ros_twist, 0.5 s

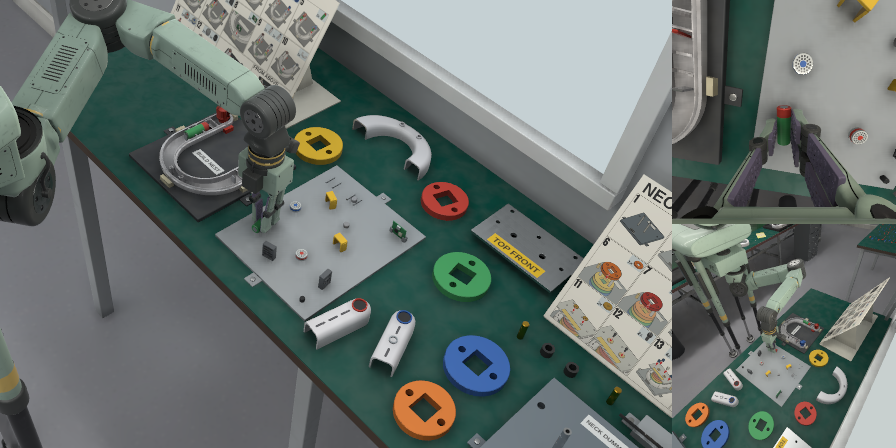R 615 -138 26, 1 0 -100, 27 -96 0, 17. Base. Camera -10 -937 1093, 49 48 -73, 77 -63 10

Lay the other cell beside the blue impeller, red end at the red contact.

twist: {linear: {x: 0.011, y: 0.032, z: 0.054}, angular: {x: 0.00, y: 0.00, z: -0.08}}
gripper: {position: 0.009}
cmd_vel: {linear: {x: 0.000, y: 0.000}, angular: {z: 0.000}}
